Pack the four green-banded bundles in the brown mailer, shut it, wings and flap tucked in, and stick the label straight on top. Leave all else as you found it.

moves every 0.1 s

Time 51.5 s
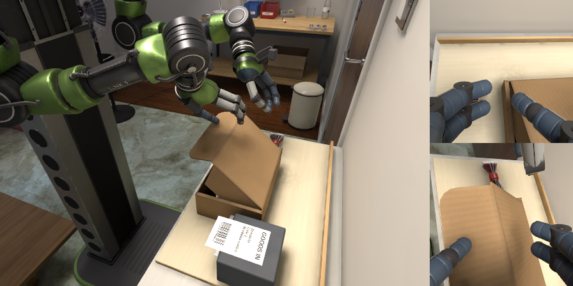C537 R509585385558577529578458454060t500461646i512538647m488538646e407553356 L541589404548581467450494414020t500519646i512482647m488482646e437552464

Rt500500499 L530533454500506522500
L522536453501507522500
L514539453502507521500
L508540454502508520500
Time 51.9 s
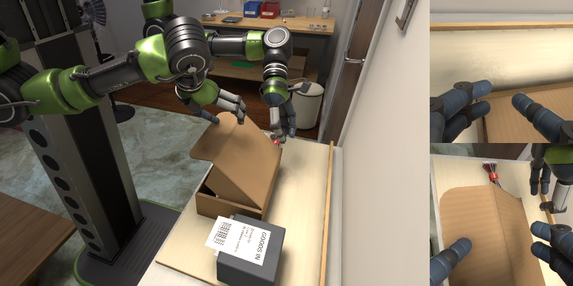C537 R509585385558577529578458454060t500461645i512538647m488538646e406553356 L548602387522591465446481418020t500519646i512482647m488482646e463552455

L502538460502507518500
Rt500500501 L497534467502506515500
L494527477502504510500
L493521484502503507500
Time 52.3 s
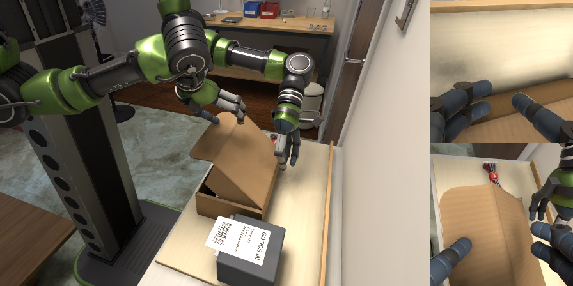C537 R509585385558577529578458454060t500461645i512538647m488538646e406553356 L548613376504594467444474421020t500519646i512482647m488482646e479548446

L493515490501502504500
L493511494501502503500
L493509498500501502500
L493507499500501501500
